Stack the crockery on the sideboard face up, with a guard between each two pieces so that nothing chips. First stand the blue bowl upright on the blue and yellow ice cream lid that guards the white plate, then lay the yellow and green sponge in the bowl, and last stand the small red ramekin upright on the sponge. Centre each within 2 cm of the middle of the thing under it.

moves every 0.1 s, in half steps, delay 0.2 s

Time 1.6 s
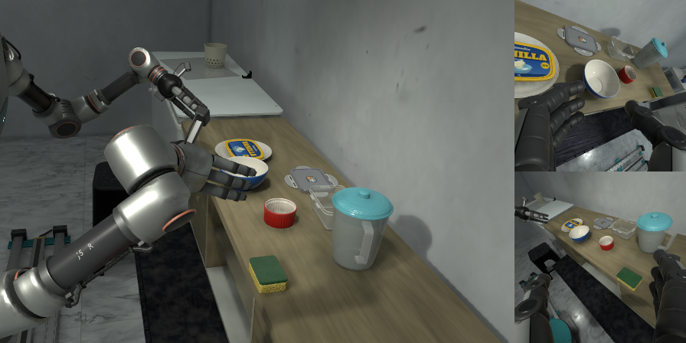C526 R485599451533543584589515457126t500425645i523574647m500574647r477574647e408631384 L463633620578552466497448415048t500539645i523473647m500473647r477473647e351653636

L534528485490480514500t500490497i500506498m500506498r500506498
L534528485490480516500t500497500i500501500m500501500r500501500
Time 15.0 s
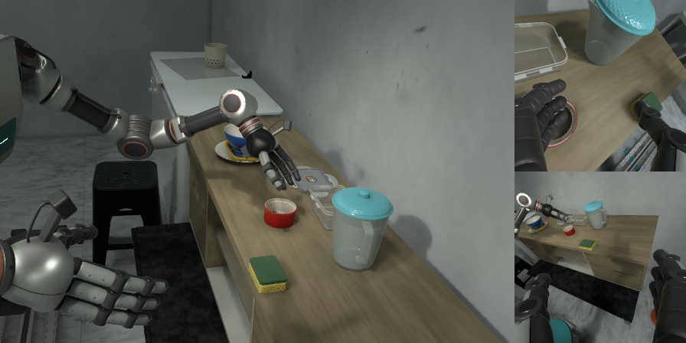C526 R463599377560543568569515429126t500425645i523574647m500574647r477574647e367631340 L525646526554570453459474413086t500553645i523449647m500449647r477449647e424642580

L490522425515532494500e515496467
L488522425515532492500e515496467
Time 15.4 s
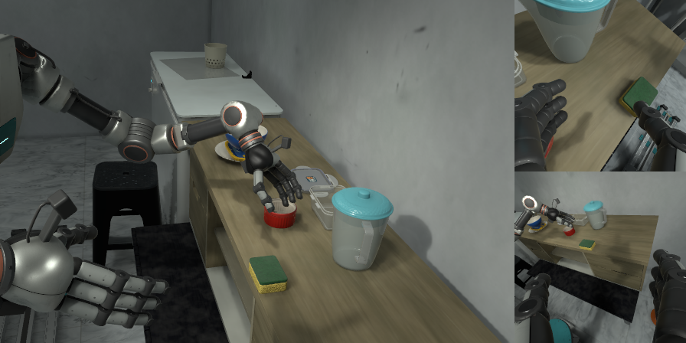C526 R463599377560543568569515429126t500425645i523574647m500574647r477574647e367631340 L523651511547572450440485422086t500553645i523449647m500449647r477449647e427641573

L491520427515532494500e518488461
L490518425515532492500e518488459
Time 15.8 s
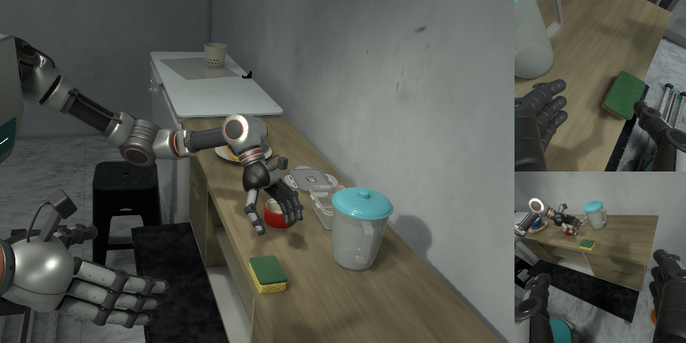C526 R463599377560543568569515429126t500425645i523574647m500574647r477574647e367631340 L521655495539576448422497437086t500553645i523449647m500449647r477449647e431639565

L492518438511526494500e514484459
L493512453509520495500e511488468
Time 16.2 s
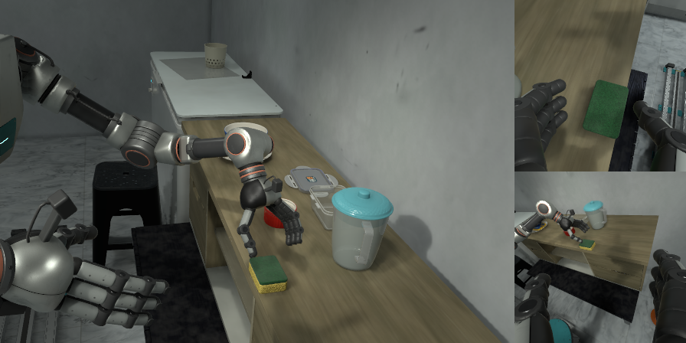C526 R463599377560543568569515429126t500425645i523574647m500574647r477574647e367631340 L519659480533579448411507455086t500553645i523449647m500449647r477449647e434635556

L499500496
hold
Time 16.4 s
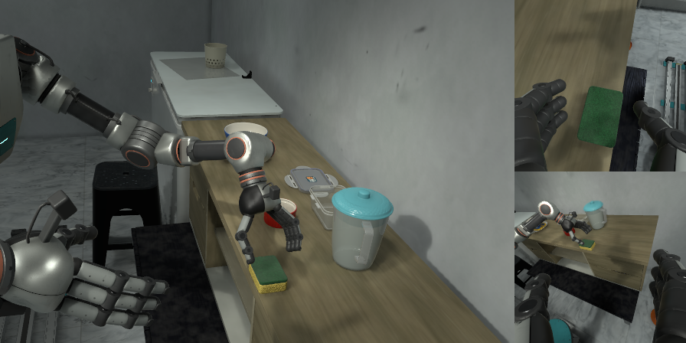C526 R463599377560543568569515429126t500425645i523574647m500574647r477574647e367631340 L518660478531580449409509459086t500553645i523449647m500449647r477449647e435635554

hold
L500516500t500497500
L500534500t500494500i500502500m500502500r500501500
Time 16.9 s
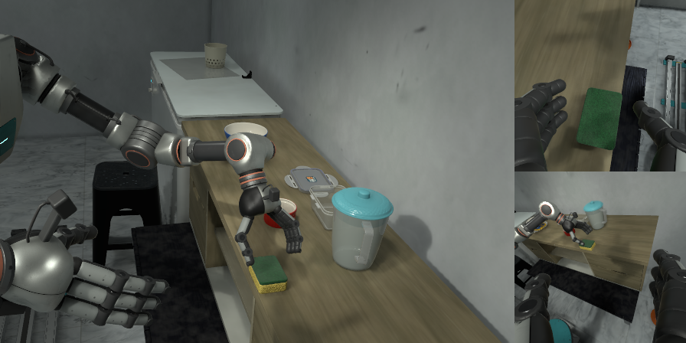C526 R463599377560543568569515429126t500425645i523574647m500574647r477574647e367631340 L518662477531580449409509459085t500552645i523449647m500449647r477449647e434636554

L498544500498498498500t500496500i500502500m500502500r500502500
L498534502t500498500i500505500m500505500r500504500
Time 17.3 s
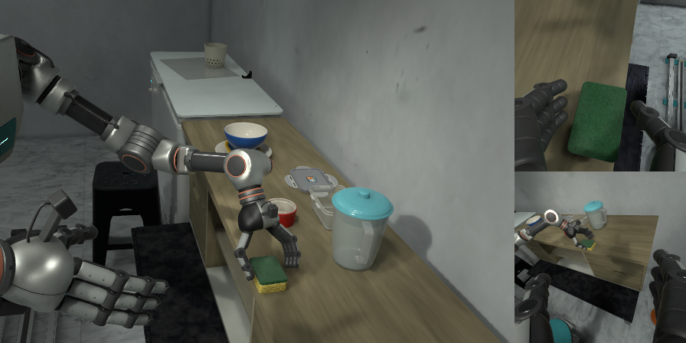C526 R463599377560543568569515429126t500425645i523574647m500574647r477574647e367631340 L518672477532579448410509458080t500548645i523451647m500451647r477450647e432640554

Li500510500m500510500r500512500
Lt500494500i500505500m500505500r500505500
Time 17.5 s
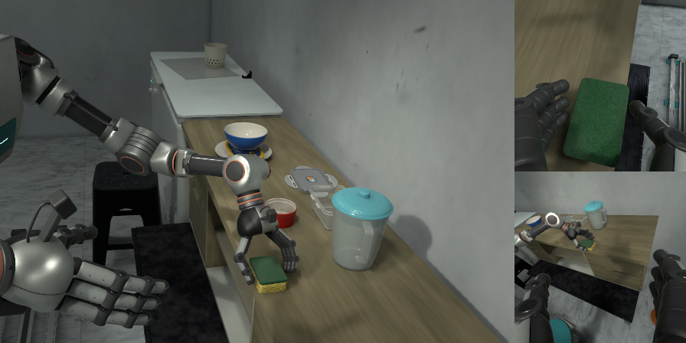C526 R463599377560543568569515429126t500425645i523574647m500574647r477574647e367631340 L518674478532579448410509458068t500544645i523459647m500458647r477457647e432640554

Li500503500m500503500r500505500
Lt500499500i500501500m500501500r500501500
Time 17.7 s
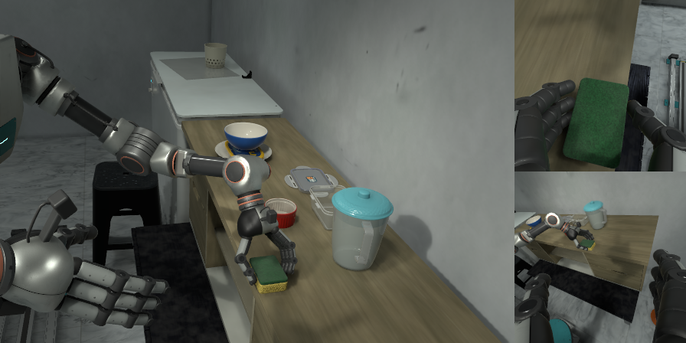C526 R463599377560543568569515429126t500425645i523574647m500574647r477574647e367631340 L518674478532579448410509458061t500541645i523463647m500462647r477461647e432640554

Lt500497500i500502500m500502500r500503500
Lt500493499i500504499m500504499r500504499
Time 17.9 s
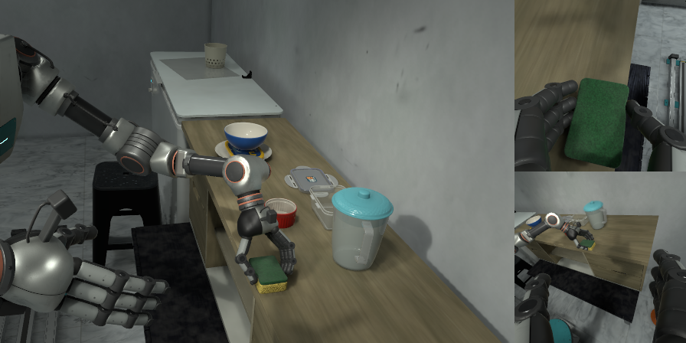C526 R463599377560543568569515429126t500425645i523574647m500574647r477574647e367631340 L518674478532579448410509458060t500540645i523464647m500463647r477462647e432640554

Lt500490498i500505499m500506499r500506499
Li500505499
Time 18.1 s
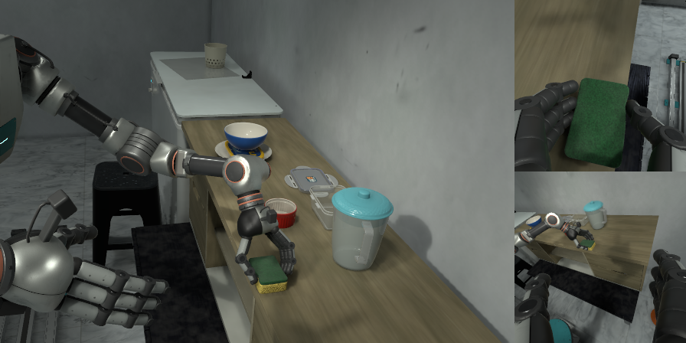C526 R463599377560543568569515429126t500425645i523574647m500574647r477574647e367631340 L518674478532579448410509458057t500539645i523466646m500464646r477463647e432640554

Lt500491499i500504500m500506500r500506500
Lt500494500
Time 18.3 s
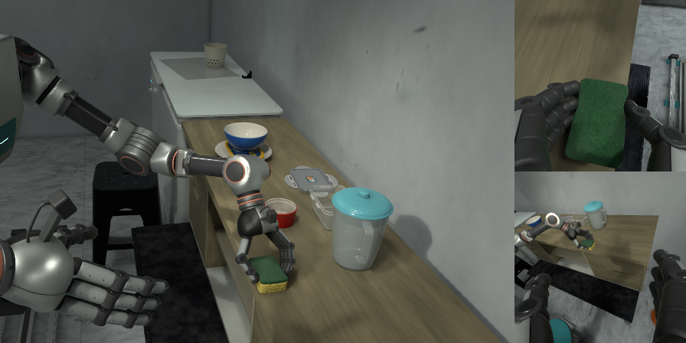C526 R463599377560543568569515429126t500425645i523574647m500574647r477574647e367631340 L518674478532579448410509458052t500535644i523469646m500466646r477464646e432640554

L500496500t500497500m500504500
L498476500
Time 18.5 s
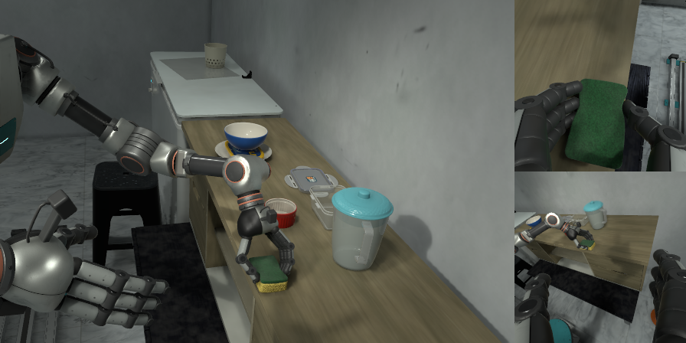C526 R463599377560543568569515429126t500425645i523574647m500574647r477574647e367631340 L518673478532579448410509458049t500534644i523470646m500467646r477466647e432640554

L498454502t500498500e508488501
L498434512500498502500t500499500m500502500r500503500e509484509
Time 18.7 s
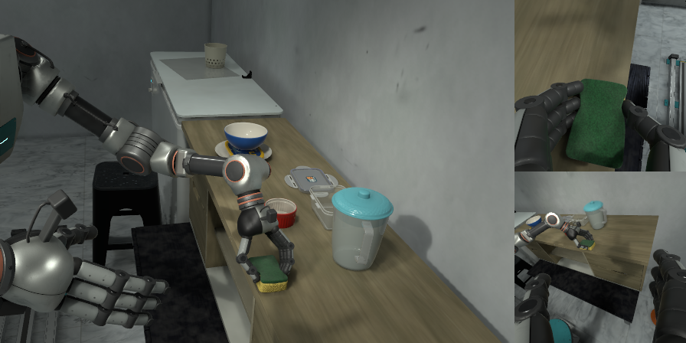C526 R463599377560543568569515429126t500425645i523574647m500574647r477574647e367631340 L518671478532579448410509458049t500535645i523471646m500468646r477466647e432639555

L498422527500492500500e512482522
L496422551502484500500i500499500e506486541
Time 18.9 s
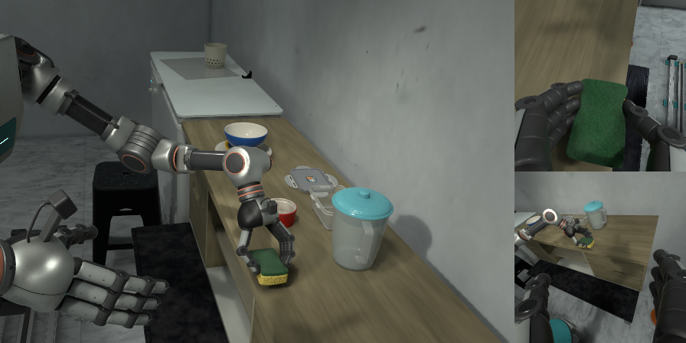C526 R463599377560543568569515429126t500425645i523574647m500574647r477574647e367631340 L518664479532579448410509457050t500535645i523471646m500468646r477466647e433637556

L493426572500478500500t500498500r500502500
L491436584500474502500t500498500
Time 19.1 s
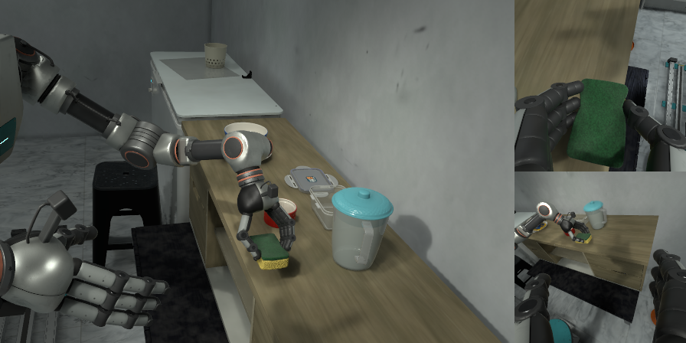C526 R463599377560543568569515429126t500425645i523574647m500574647r477574647e367631340 L518656484536579451413509452051t500536645i523471646m500468646r477466647e434636560

L490444591500474502500
L491456597500476500500e483498561
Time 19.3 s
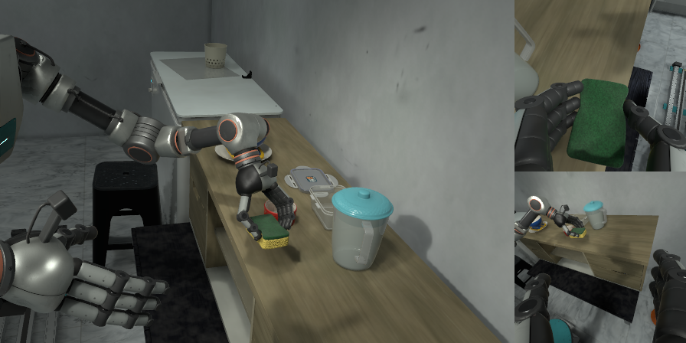C526 R463599377560543568569515429126t500425645i523574647m500574647r477574647e367631340 L516647496541579456419509442051t500537645i523470646m500468646r477466647e433635567

L491468601500476500500e479502560
L490478603500472502500e475502563
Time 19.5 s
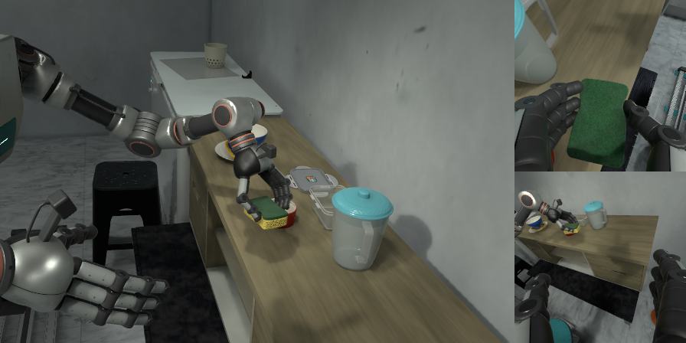C526 R463599377560543568569515429126t500425645i523574647m500574647r477574647e367631340 L516643504544579458424509436051t500537645i523470646m500468646r477466647e431635574

L490484605500468502500e473502561
L490488605500468500500t500498500e469502560
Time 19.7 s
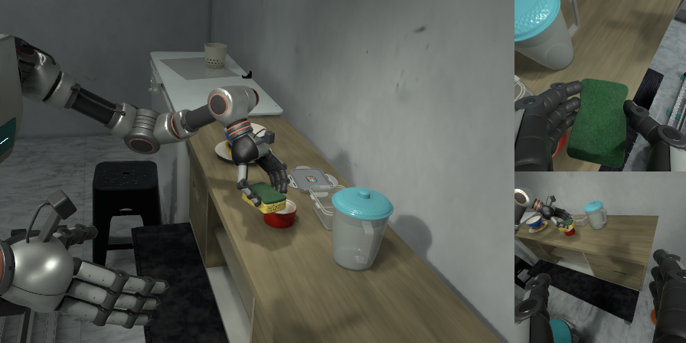C526 R463599377560543568569515429126t500425645i523574647m500574647r477574647e367631340 L514640518549579465433509426051t500537645i523470646m500468646r477466647e429635581

L490494605500470500500e467500560
L490498607500472502500e467500558
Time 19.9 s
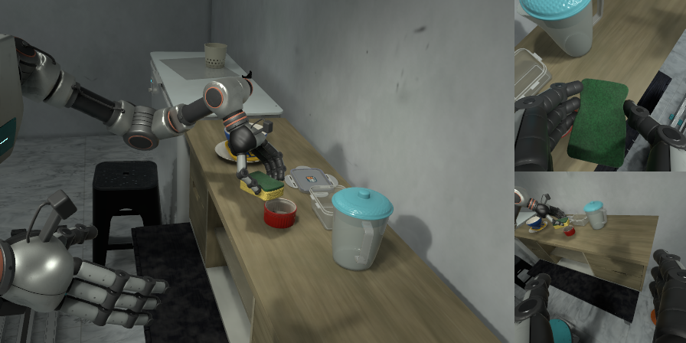C526 R463599377560543568569515429126t500425645i523574647m500574647r477574647e367631340 L514639527553579469440509420052t500537645i523470646m500468646r477466647e425635587

L490498607500474502500e466498554
L490500605502474500500e464498552
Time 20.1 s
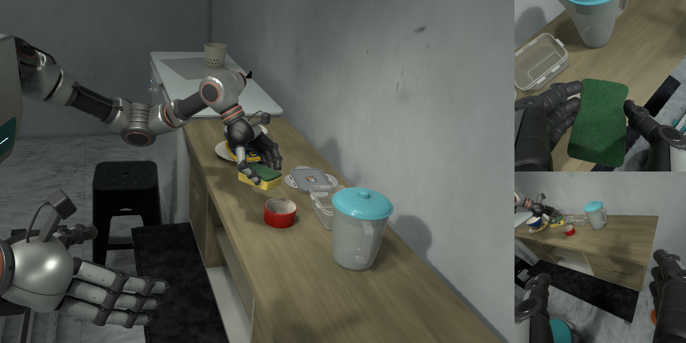C526 R463599377560543568569515429126t500425645i523574647m500574647r477574647e367631340 L512638542556579476451508413052t500537645i523470646m500468646r477466647e421635594

L490502605502472500500e461496551
L490500605500472500500e463494546
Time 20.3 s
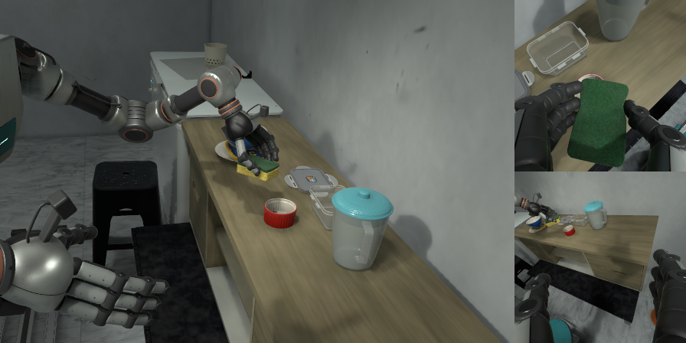C526 R463599377560543568569515429126t500425645i523574647m500574647r477574647e367631340 L511639554558579482460509409052t500537645i523470646m500468646r477466647e417635600

L490500607500472500500e464492544
L490500607500474502500e466490542
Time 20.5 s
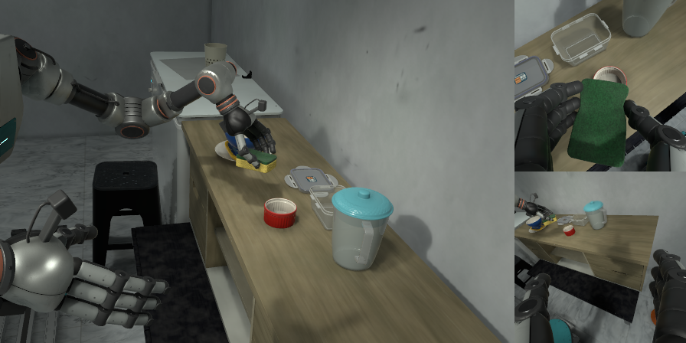C526 R463599377560543568569515429126t500425645i523574647m500574647r477574647e367631340 L510638562559579487468508406052t500537645i523470646m500468646r477466647e413635605

L492500604500474502500e466488540
L492500604502472500500e467488535
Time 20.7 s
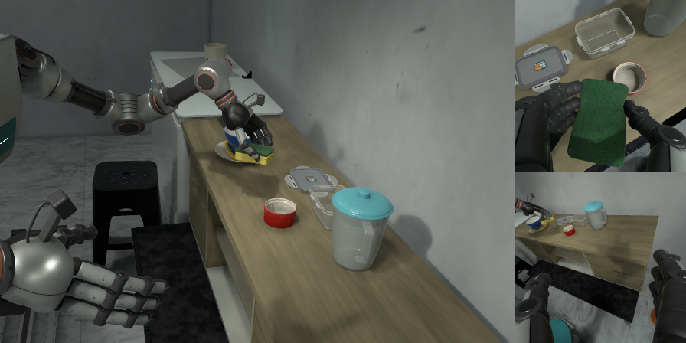C526 R463599377560543568569515429126t500425645i523574647m500574647r477574647e367631340 L509638577560580494480508402052t500537645i523470646m500468646r477466647e409634610

L490500605502472500500
L490500605500472500500
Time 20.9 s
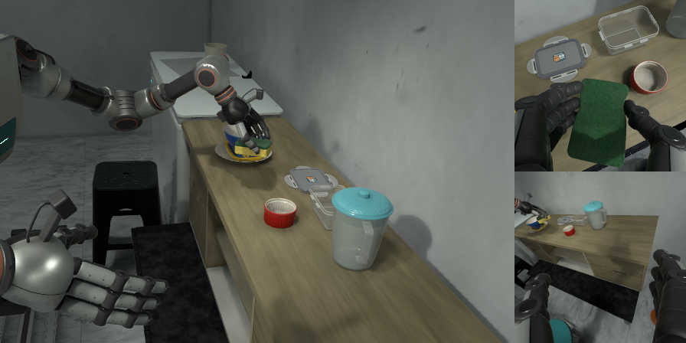C526 R463599377560543568569515429126t500425645i523574647m500574647r477574647e367631340 L508638586561580499488508401052t500537645i523470646m500468646r477466647e405632614

L492500604500472500500
L490502607502472500500e475488524
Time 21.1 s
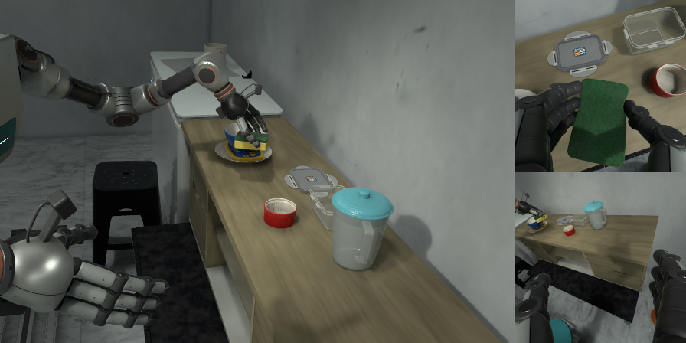C526 R463599377560543568569515429126t500425645i523574647m500574647r477574647e367631340 L507638601560580507501508400052t500537645i523470646m500468646r477466647e402630618

L490500607502472500500e479490520
L492502604500472500500e483486519
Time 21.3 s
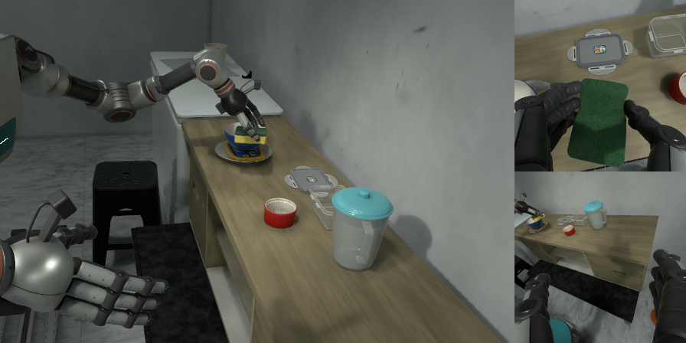C526 R463599377560543568569515429126t500425645i523574647m500574647r477574647e367631340 L506639613559580513511508401052t500537645i523470646m500468646r477466647e399629621

L492504604500470500500e486484516
L492510603502468500500e490486514
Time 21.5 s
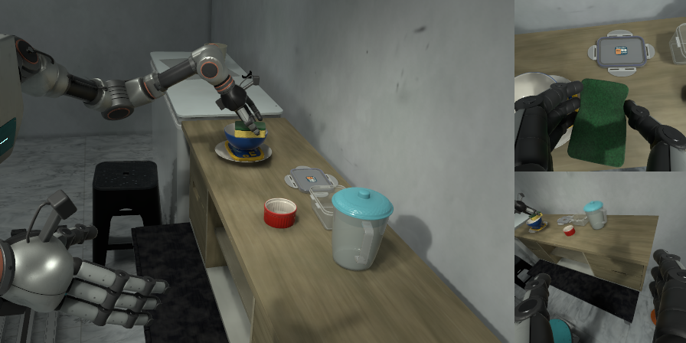C526 R463599377560543568569515429126t500425645i523574647m500574647r477574647e367631340 L505639624557580519522508403052t500537645i523470646m500468646r477466647e397627623

L492514603502468500500e494488511
L493520596500472500500e493492507
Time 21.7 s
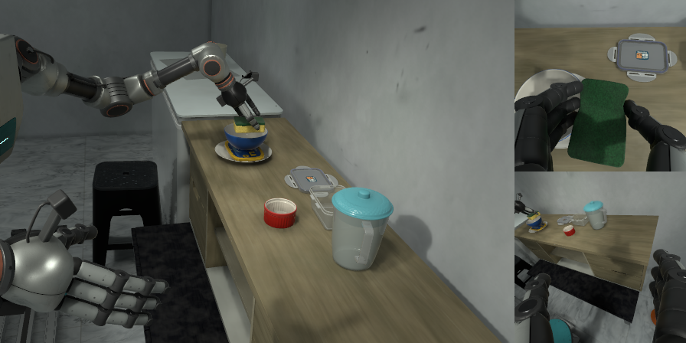C526 R463599377560543568569515429126t500425645i523574647m500574647r477574647e367631340 L504640636554580526533508406052t500537645i523470646m500468646r477466647e395626624

L493524586502480500500e495496505
L494524564502486500500
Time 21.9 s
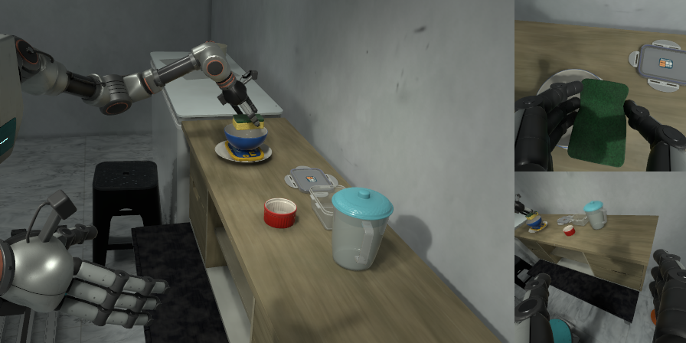C526 R463599377560543568569515429126t500425645i523574647m500574647r477574647e367631340 L503642644552580530540508409052t500537645i523470646m500468646r477466647e395625625

L496520539500490500500
L499512518502494500500
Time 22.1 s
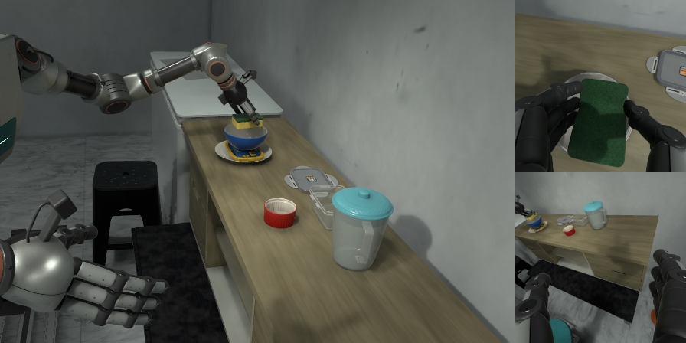C526 R463599377560543568569515429126t500425645i523574647m500574647r477574647e367631340 L503645652551580533545508411052t500537645i523470646m500468646r477466647e394625625

hold
L500500500
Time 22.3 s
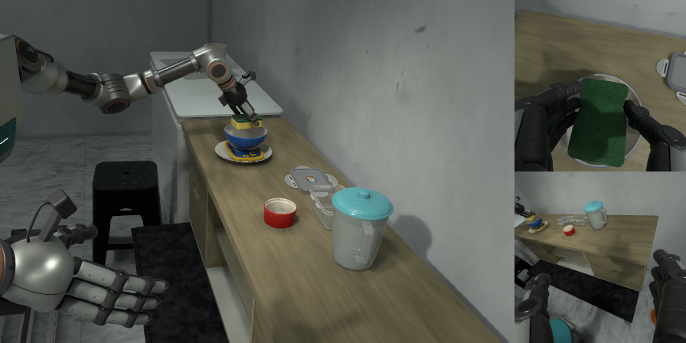C526 R463599377560543568569515429126t500425645i523574647m500574647r477574647e367631340 L503646654550579535548509412052t500537645i523470646m500468646r477466647e394625626

hold
L500502500
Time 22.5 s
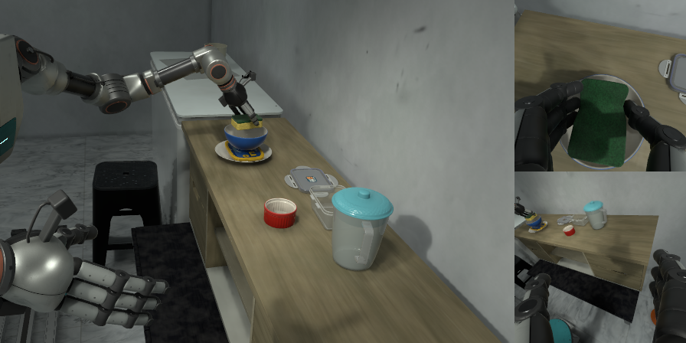C526 R463599377560543568569515429126t500425645i523574647m500574647r477574647e367631340 L502646654550579535548509413052t500537645i523470646m500468646r477466647e394625626

L500514500
L500528500
L500536500
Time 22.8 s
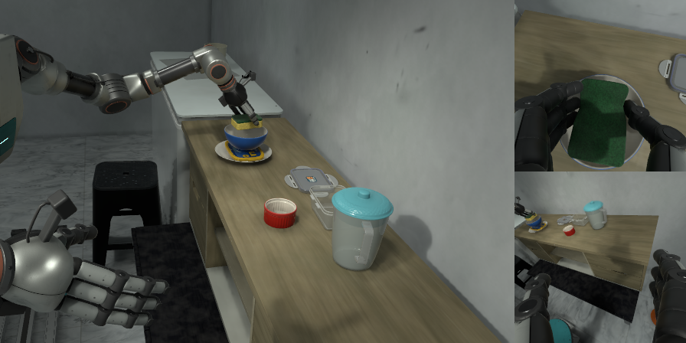C526 R463599377560543568569515429126t500425645i523574647m500574647r477574647e367631340 L502646654550579535548509413052t500537645i523470646m500468646r477466647e394625626

L500538500
L500538500
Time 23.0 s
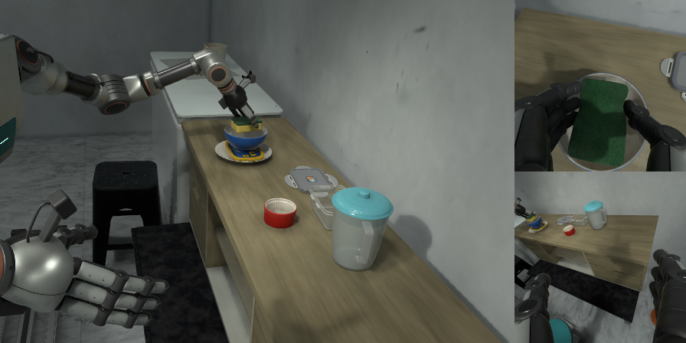C526 R463599377560543568569515429126t500425645i523574647m500574647r477574647e367631340 L502651654550579535548509413052t500537645i523470646m500468646r477466647e393626625

L498536500
L500532500
